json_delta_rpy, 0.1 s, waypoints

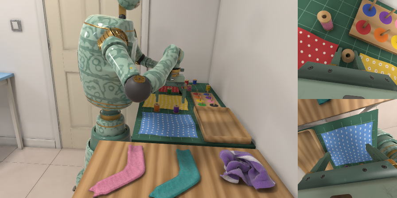R 341 -250 163, 1 0 -100, -100 0 -1, 110. L 463 301 23, 57 10 -82, 18 -98 0, 33. Base. Camera 270 -1186 521, -3 93 -36, 100 5 4

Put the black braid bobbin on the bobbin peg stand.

{"right": {"position": {"x": 0.4, "y": 0.3, "z": 0.6}, "rotation": {"roll": 0.3, "pitch": 0.3, "yaw": -0.1}}, "left": {"position": {"x": 0.3, "y": 0.1, "z": 10.0}, "rotation": {"roll": -0.1, "pitch": 0.3, "yaw": 0.2}, "grip": 0.27}, "base": {"forward": 0.7, "left": 0.2, "turn_left": 0.0}}
